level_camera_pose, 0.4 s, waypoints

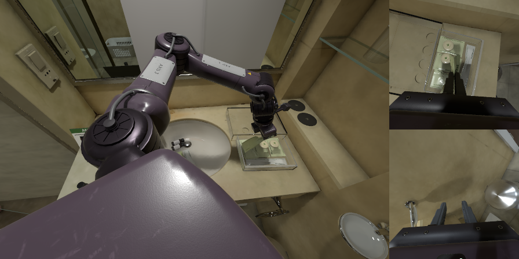R 344 607 -157, 80 58 18, -49 79 -36, 36. L 315 537 378, 39 92 3, 16 -3 -99, 3. Base. Head 57 52. Camera 1494, 0 79 61, 100 0 0
R586652211580558518451579464036 L579634344539592503516497401003 B500500500 E500500

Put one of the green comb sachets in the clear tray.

L590644343542591501503500400006
